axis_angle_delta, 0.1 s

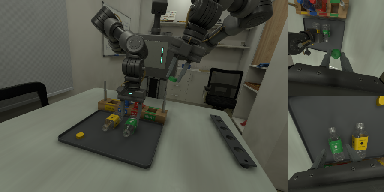R 534 42 90, -1 0 -100, 9 -100 0, 62. L 546 203 286, 1 -28 -96, 11 95 -28, 30. Base. Camera 1042 237 370, -91 -25 -33, -30 95 9

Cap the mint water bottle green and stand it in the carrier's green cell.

right position: 0.6 0.1 -0.8; rotation: 0.18 -0.62 0.76 0.7
left position: -2.0 1.6 2.4; rotation: -1.00 0.08 0.00 2.7; gripper: 0.0
base: 0.0 0.0 0.0
